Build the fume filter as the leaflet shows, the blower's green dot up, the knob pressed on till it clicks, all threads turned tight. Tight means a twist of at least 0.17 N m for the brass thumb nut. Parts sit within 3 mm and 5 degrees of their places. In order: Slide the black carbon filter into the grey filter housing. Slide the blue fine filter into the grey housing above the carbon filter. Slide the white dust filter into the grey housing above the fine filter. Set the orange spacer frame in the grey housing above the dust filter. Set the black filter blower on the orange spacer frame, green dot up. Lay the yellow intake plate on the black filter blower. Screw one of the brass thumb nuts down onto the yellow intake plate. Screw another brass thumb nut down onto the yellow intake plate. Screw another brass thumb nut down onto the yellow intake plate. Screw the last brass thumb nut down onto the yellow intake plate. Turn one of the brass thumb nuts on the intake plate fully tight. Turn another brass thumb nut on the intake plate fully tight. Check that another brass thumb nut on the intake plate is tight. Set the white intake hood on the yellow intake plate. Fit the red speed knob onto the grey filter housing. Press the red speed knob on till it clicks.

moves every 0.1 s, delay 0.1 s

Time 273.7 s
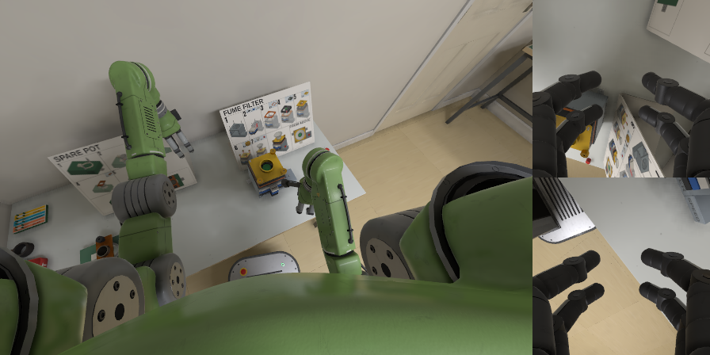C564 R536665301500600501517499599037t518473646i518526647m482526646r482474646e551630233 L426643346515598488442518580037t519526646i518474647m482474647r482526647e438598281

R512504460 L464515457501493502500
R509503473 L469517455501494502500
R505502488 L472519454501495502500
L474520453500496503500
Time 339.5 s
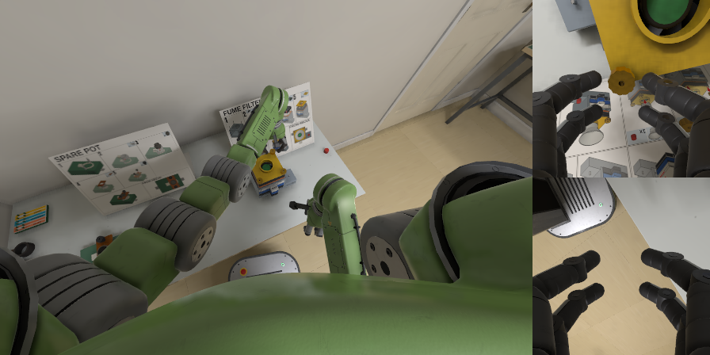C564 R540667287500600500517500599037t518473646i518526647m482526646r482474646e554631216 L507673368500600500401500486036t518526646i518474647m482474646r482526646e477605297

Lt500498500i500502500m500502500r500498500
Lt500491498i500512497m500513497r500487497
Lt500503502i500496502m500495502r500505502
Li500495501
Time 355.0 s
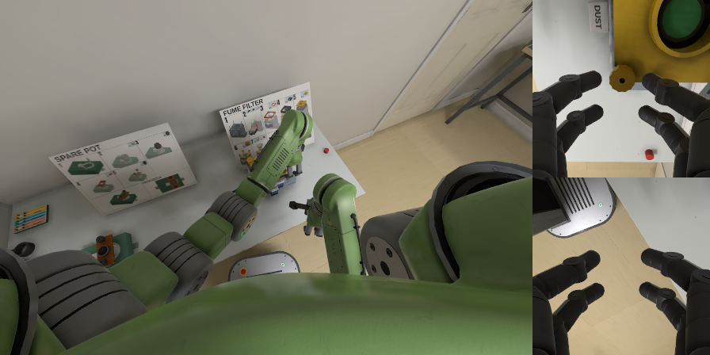C564 R540667288500600500517500599037t518473646i518526647m482526646r482474646e554631216 L523672342500600500461500592037t518526646i518474647m482474646r482526647e480618278

hold
hold
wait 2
L499499499500499500500i500502499r500499499
L499499499500498500500t500490497i500516495m500514496r500485495
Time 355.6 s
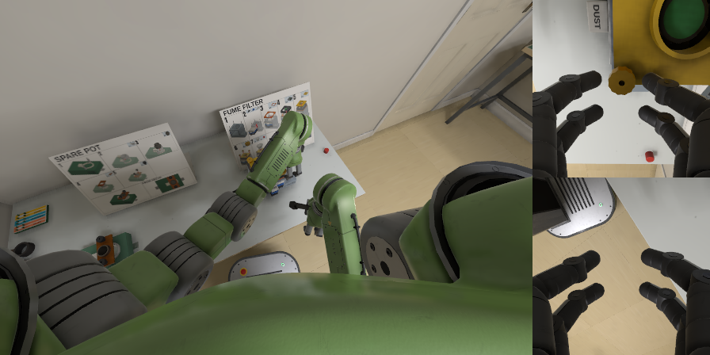C564 R540667288500600500517500599037t518473646i518526647m482526646r482474646e554631216 L523673342500600500461500592037t518526646i518474647m482474646r482526647e480618278

Lt500499500i500502500m500501500r500498500
Lt500493499i500510498m500511498r500490498
Lt500503502i500495502m500495502r500505502
Lt500502501
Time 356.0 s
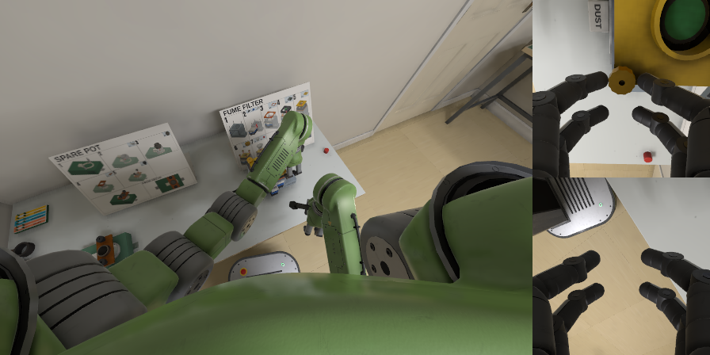C564 R540667288500600500517500599037t518473646i518526647m482526646r482474646e553631216 L523673342500600499459500591025t518522645i518480645m482480645r482519645e480618278

Li500494501r500506502
Li500498500
L499500499501498500500t500498500i500503500m500502500r500498500
L499499501501487500500t500492500i500510500m500509500r500492500
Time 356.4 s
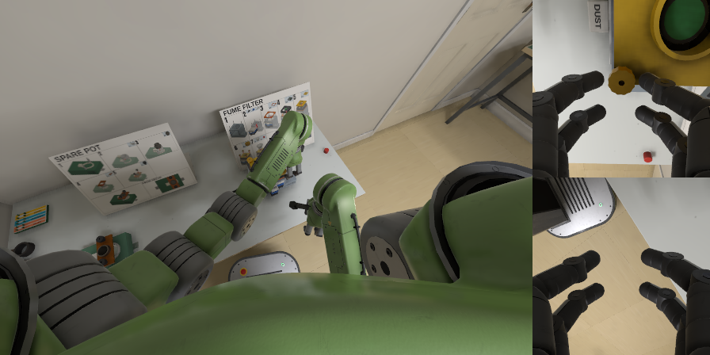C564 R540667288500600500517500599037t518473646i518526647m482526646r482474646e554631216 L523673342500600499459500591032t518524646i518476647m482477646r482523646e480618278

L498499502500477500500t500497500i500505499m500505499r500495499
L498499502500481500500t500484494i500523491m500523491r500477491
Lt500472485i500539476m500538477r500461477
Lt500464477i500548464m500543467r500457467
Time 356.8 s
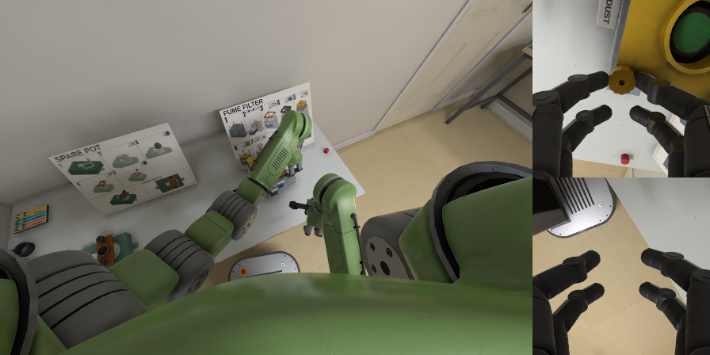C564 R540667288500600500517500599037t518473646i518526647m482526646r482474646e553631216 L522673343500600500440500580020t518518646i518482646m482487644r482513644e480618279

L500498499500501500500t500465478i500547465m500534474r500466473
Lt500465479i500548465m500535474r500465474
L500498499500503500500t500465479
L501498497501512499500
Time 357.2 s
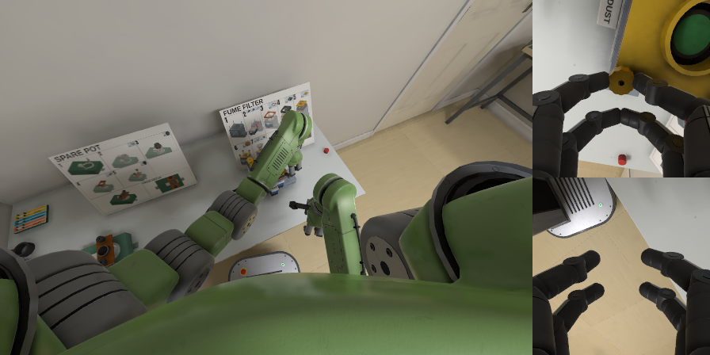C564 R540667288500600500517500599037t518473646i518526647m482526646r482474646e554631216 L522673343500600500439500579017t518516645i518483645m482495640r482504640e480618279

L502498496501519499500
L501498497500515500500
hold
hold
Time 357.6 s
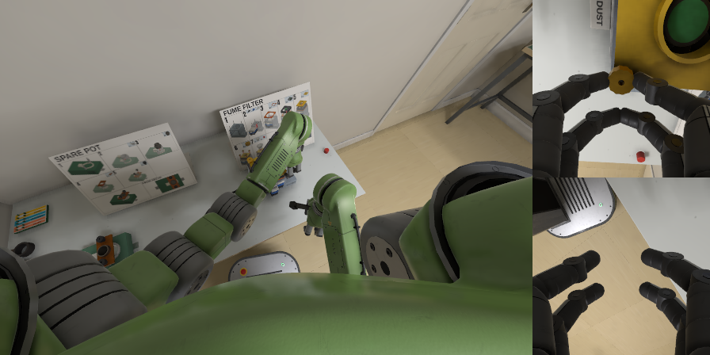C564 R540667288500600500517500599037t518473646i518526647m482526646r482474646e554631216 L523673342500600500455500589017t519516645i518483645m482495641r482504641e480619278

hold
L500498497500508500500
L501498496500515500500
L501498497500512500500
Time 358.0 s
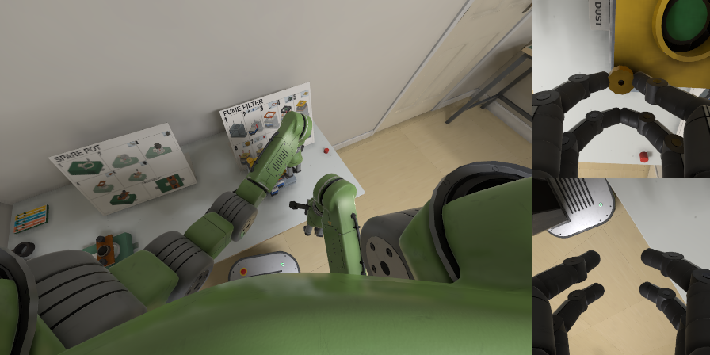C564 R540667287500600500517500599037t518473646i518526647m482526646r482474646e554631216 L523673342500600500459500591017t519516645i518483645m482495641r482504641e480619278

L500498498
hold
hold
L500498497500509500500
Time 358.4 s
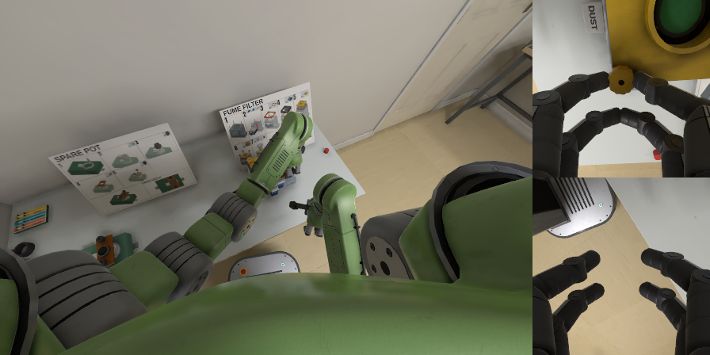C564 R540667287500600500517500599037t518473646i518526647m482526646r482474646e554631216 L523673342500600500468500595017t519516645i518483645m482495641r482504641e480619278

L500498496500516500500
L500498496500512500500
hold
hold
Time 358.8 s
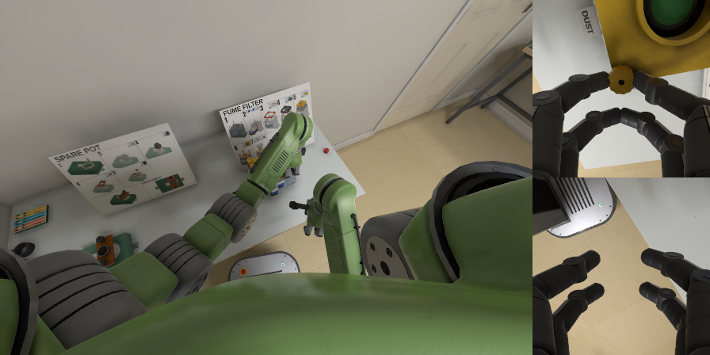C564 R540667287500600500517500599037t518473646i518526647m482526646r482474646e554631216 L523673341500600500481500598017t520516645i518483645m482495641r482504641e480619277

Lt499472485i501540476m500528481r500472481
Lt500490496i500515494m500511495r500489495
Lt500501500i500500501m500500501r500500501
Li500499500m500499500r500501500
Lt499501499i500498499m500499499r500501499
Lt499501499i500498499m500499499r500501499
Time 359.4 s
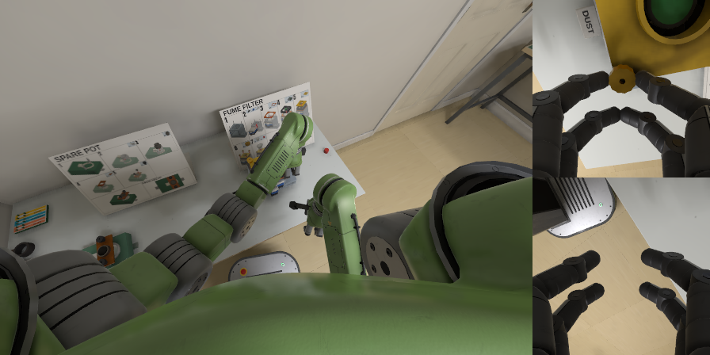C564 R540667288500600500517500599037t518473646i518526647m482526646r482474646e554631216 L523673341500600500482500598022t520519646i518481646m482493643r482506643e480619277

Lt499505500i500495500m500493501r500507501
L499498499t499508501i500493501m500486503r500515503
L499490499i500495501m500485504r500515504
L498480498t500502501m500489503r500512503
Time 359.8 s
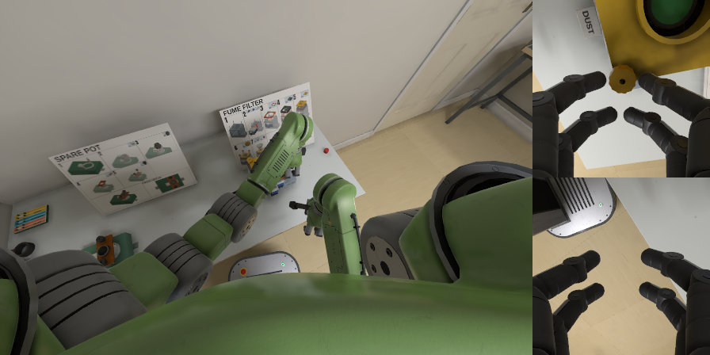C564 R540667288500600500517500599037t518473646i518526647m482526646r482474646e554631216 L523673341500600500482500598032t519524646i518477646m482486643r482513643e480618278

L492476492m500493502r500507502
L484478485i500499500
L472487475r500502500
L462495466
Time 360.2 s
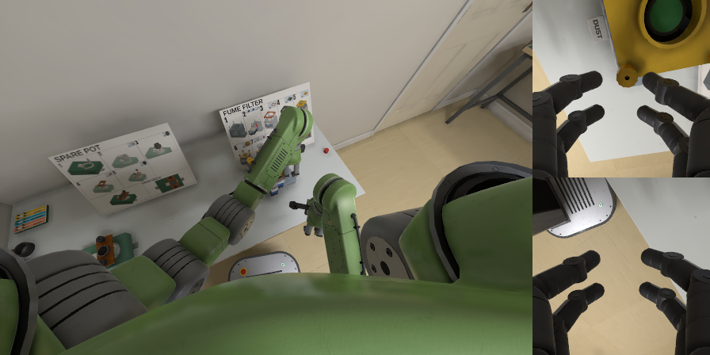C564 R540667288500600500517500599037t518473646i518526647m482526646r482474646e553631216 L520664338501600500482500598036t519527647i518474646m482475646r482525647e478618275

L457500461m500499500r500501500
L456501461
L456503461e470505458
L456503460
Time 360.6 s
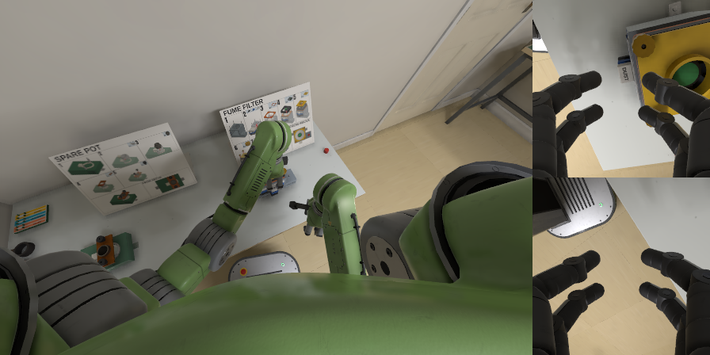C564 R540667288500600500517500599037t518473646i518526647m482526646r482474646e554631217 L504663324501600501482500598037t519526647i518474646m482474647r482526646e466624260

L457503460
L457504461
L456503461
L456503461
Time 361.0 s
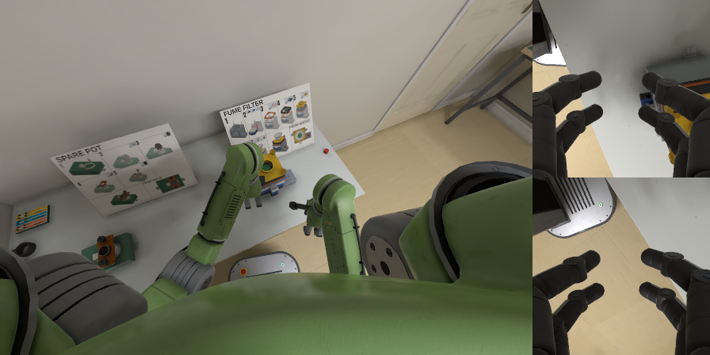C564 R540668288500600500517500599037t518473646i518526647m482526646r482474646e554631217 L486665308501600501482500598037t519526647i518474646m482474647r482526647e454627242

L457503461
L457503461
L457504461
L457504461
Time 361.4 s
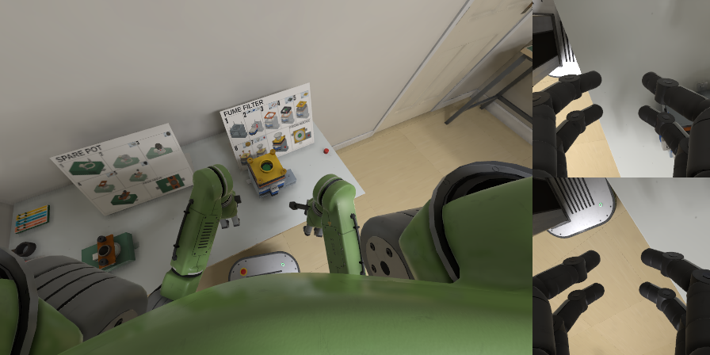C564 R540668288500600500517500599037t518473646i518526647m482526646r482474646e554631217 L468666292501600500482500598037t519526647i518474646m482474647r482526647e447626222

L459503463
L462503466e516496460
L471503473e518500472
L480502482e515501484
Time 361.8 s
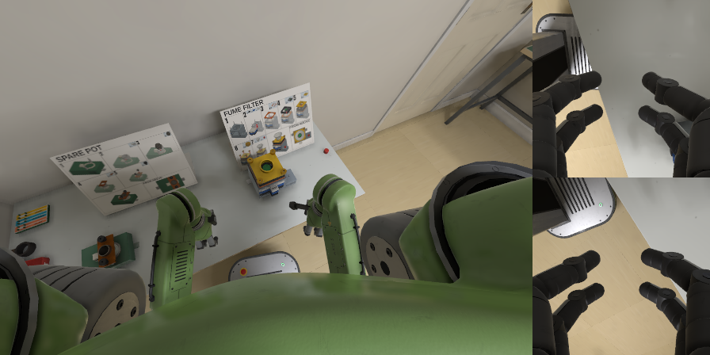C564 R540668288500600500517500599037t518473646i518526647m482526646r482474646e554631217 L451667278501600500482500598037t519526647i518474646m482474647r482526647e450623203

L490501491e508500493
L496501497e502500497
Le499500499
hold
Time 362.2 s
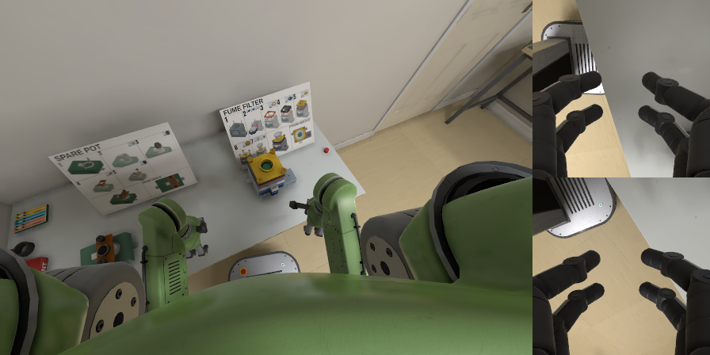C564 R540666288500600500517500599037t518473646i518526647m482526646r482474646e554631217 L446666273501600500482500598037t519526647i518474646m482474647r482526647e454622198

hold
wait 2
L500500501
hold
hold
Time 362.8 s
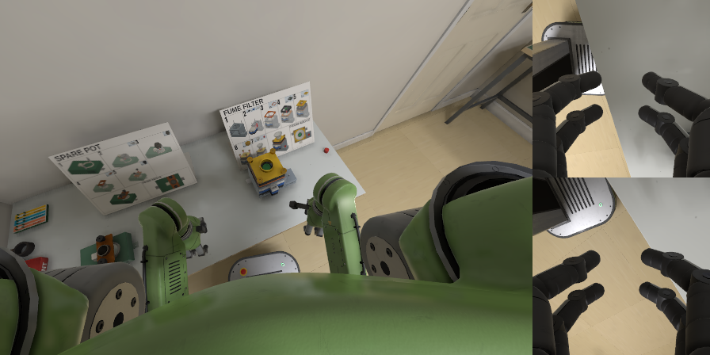C564 R540666288500600500517500599037t518473646i518526647m482526646r482474646e554631217 L446666273500600500482500598037t519526647i518474646m482474647r482526647e454622199

hold
B500502503
B499506510
B499514521
B498521533
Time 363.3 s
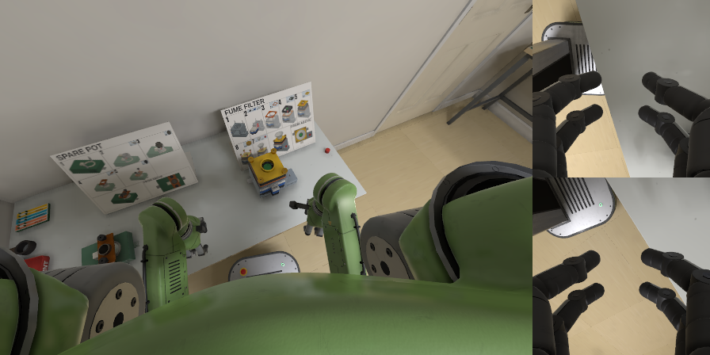C564 R540667288500600500517500599037t518473646i518526647m482526646r482474646e553631217 L445666273500600500482500598037t519526647i518474646m482474647r482526647e453622198

B497529544
B496535554
B495540562
B494544569
